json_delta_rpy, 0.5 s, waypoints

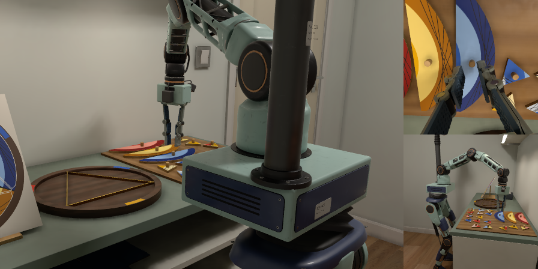R 607 -295 73, 0 0 -100, -95 -30 0, 24. Base. Camera -412 671 410, 66 -72 -22, -73 -68 4

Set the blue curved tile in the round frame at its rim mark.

{"arm": {"position": {"x": -3.2, "y": -2.1, "z": -32.7}, "rotation": {"roll": -0.1, "pitch": -0.1, "yaw": 0.0}}, "base": {"forward": -0.1, "left": -0.1, "turn_left": 0.0}}
